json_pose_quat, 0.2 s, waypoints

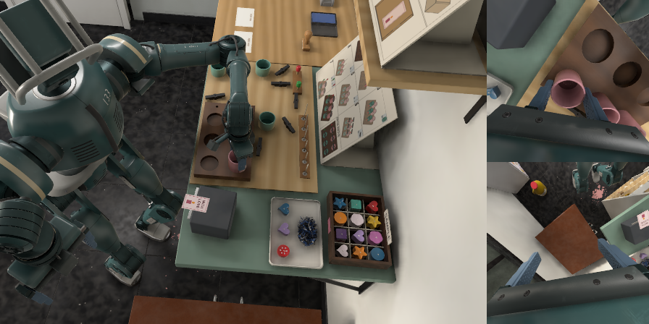R 356 -322 317, 0 0 -100, 0 100 0, 110. L 437 198 71, 1 0 -100, -76 65 0, 56. Base. Camera 719 -362 1031, -23 49 -84, 88 48 4
{"right": {"position": [0.356, -0.322, 0.317], "rotation": [0.000, 0.001, -1.000, 0.000], "gripper": 0.110}, "left": {"position": [0.437, 0.198, 0.071], "rotation": [0.004, -0.421, 0.907, 0.000], "gripper": 0.056}, "base": [0.000, 0.000, 0.000]}

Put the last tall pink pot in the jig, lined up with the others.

{"left": {"rotation": [0.003, -0.420, 0.907, 0.000], "gripper": 0.070}}
